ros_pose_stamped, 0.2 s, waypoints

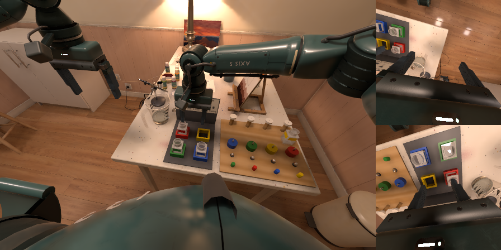R 455 51 136, 1 0 -100, 2 100 0, 60. L 390 314 270, 0 0 -100, 0 100 0, 110. Base. Camera 107 13 492, 66 11 -74, 16 -99 0
right_pose: {position: {x: 0.4549, y: 0.0509, z: 0.1361}, orientation: {x: 0.009, y: 1.000, z: 0.001, w: 0.003}}
right_gripper: {position: 0.0601}
left_pose: {position: {x: 0.3897, y: 0.3140, z: 0.2702}, orientation: {x: 0.000, y: -1.000, z: 0.001, w: 0.000}}
left_gripper: {position: 0.1100}
base: {forward: 0.0000, left: 0.0000, turn_left: 0.000}

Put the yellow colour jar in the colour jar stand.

right_pose: {position: {x: 0.4470, y: -0.0008, z: 0.1459}, orientation: {x: 0.010, y: 1.000, z: -0.001, w: -0.001}}
left_pose: {position: {x: 0.3897, y: 0.3140, z: 0.2704}, orientation: {x: 0.000, y: -1.000, z: 0.000, w: 0.000}}
base: {forward: 0.0000, left: -0.0001, turn_left: 0.000}
